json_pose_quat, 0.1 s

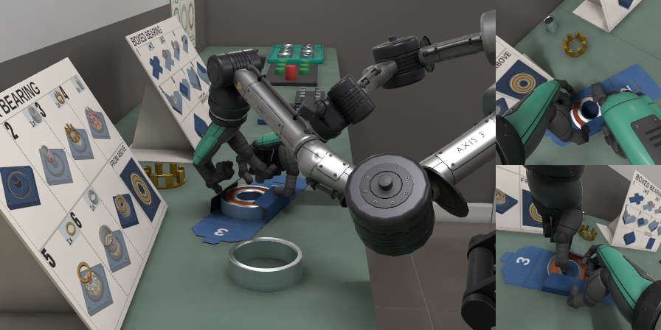R 499 110 30, 20 21 -96, 95 -27 14, 28, tips 17 17 106, 16 78 108, 6 43 74, -10 40 66, -21 39 60. L 525 144 53, -39 -22 -89, -92 12 37, 46, tips 15 -8 118, 14 -94 118, 6 -44 75, -10 -40 66, -21 -39 60. Base. Camera 161 1061 426, 34 -88 -32, -93 -36 -1
{"right": {"position": [0.499, 0.110, 0.030], "rotation": [0.023, -0.782, -0.605, -0.148], "gripper": 0.028, "thumb": [0.017, 0.017, 0.106], "index": [0.016, 0.078, 0.108], "middle": [0.006, 0.043, 0.074], "ring": [-0.010, 0.040, 0.066], "little": [-0.021, 0.039, 0.060]}, "left": {"position": [0.525, 0.144, 0.053], "rotation": [0.226, 0.663, -0.712, -0.052], "gripper": 0.046, "thumb": [0.015, -0.008, 0.118], "index": [0.014, -0.094, 0.118], "middle": [0.006, -0.044, 0.075], "ring": [-0.010, -0.040, 0.066], "little": [-0.021, -0.039, 0.060]}, "base": [0.000, 0.000, 0.000]}

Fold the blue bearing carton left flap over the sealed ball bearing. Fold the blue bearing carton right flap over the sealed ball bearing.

{"right": {"position": [0.501, 0.110, 0.025], "rotation": [0.018, -0.783, -0.604, -0.148], "gripper": 0.027, "thumb": [0.017, 0.018, 0.106], "index": [0.016, 0.077, 0.108], "middle": [0.006, 0.043, 0.075], "ring": [-0.010, 0.039, 0.066]}, "left": {"position": [0.521, 0.143, 0.048], "rotation": [0.236, 0.661, -0.710, -0.064], "gripper": 0.030, "thumb": [0.014, -0.007, 0.118], "index": [0.016, -0.071, 0.117], "ring": [-0.010, -0.041, 0.066]}}
